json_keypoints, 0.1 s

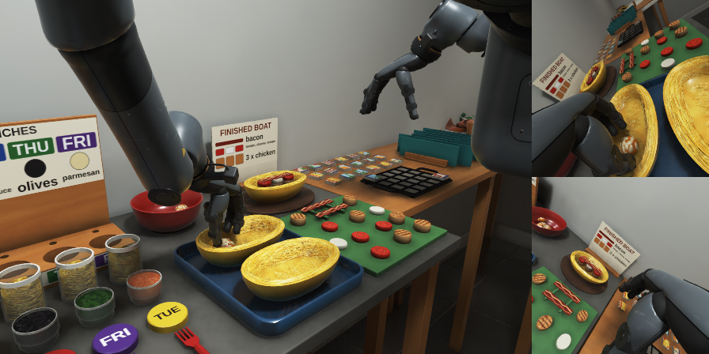R 450 -347 255, 0 0 -100, 100 0 0, 96, tips 17 -13 122, 29 106 123, 6 107 125, -18 107 121. L 526 86 70, 1 -2 -100, -36 93 -2, 39, tips 16 -19 124, 26 -74 125, 6 -74 125, -13 -40 67. Base. Camera 15 506 392, 66 -68 -31, -72 -70 1
{"right": {"points": [449.7, -346.9, 375.4, 391.6, -346.9, 255.5, 507.6, -346.8, 255.3], "thumb": [16.8, -12.7, 121.9], "index": [29.1, 106.0, 123.5], "middle": [5.6, 107.0, 124.6], "ring": [-18.0, 106.8, 121.1]}, "left": {"points": [524.9, 88.3, 190.4, 515.5, 112.9, 69.8, 536.6, 58.3, 71.2], "thumb": [16.5, -18.9, 123.9], "index": [26.0, -73.7, 124.7], "middle": [5.6, -74.2, 125.0], "ring": [-13.1, -40.4, 66.7]}, "base": [0.0, 0.0, 0.000]}

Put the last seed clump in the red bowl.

{"right": {"points": [449.4, -346.8, 375.5, 391.3, -346.8, 255.6, 507.3, -346.7, 255.5]}, "left": {"points": [526.5, 85.7, 179.3, 517.2, 110.1, 58.5, 538.4, 55.6, 60.1], "thumb": [16.4, -18.6, 123.9], "index": [26.3, -73.7, 124.7], "ring": [-13.2, -40.4, 66.5]}, "base": [0.1, 0.0, 0.000]}
